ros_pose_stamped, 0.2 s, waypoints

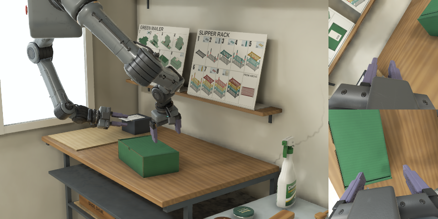R 407 -14 154, 14 39 -91, 95 22 24, 94. L 294 366 122, 98 1 -19, -17 -46 -87, 30. Base. Camera -10 -1869 695, 21 95 -23, 98 -22 0
right_pose: {position: {x: 0.4067, y: -0.0142, z: 0.1536}, orientation: {x: -0.593, y: -0.777, z: -0.202, w: 0.062}}
right_gripper: {position: 0.0938}
left_pose: {position: {x: 0.2935, y: 0.3657, z: 0.1215}, orientation: {x: -0.661, y: 0.398, z: -0.542, w: 0.332}}
left_gripper: {position: 0.0295}
base: {forward: 0.0000, left: 0.0000, turn_left: 0.000}

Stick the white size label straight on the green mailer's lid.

right_pose: {position: {x: 0.4074, y: -0.0151, z: 0.1526}, orientation: {x: -0.593, y: -0.778, z: -0.201, w: 0.062}}
left_pose: {position: {x: 0.2878, y: 0.3969, z: 0.1179}, orientation: {x: -0.628, y: 0.441, z: -0.515, w: 0.383}}
base: {forward: 0.0001, left: 0.0001, turn_left: 0.000}
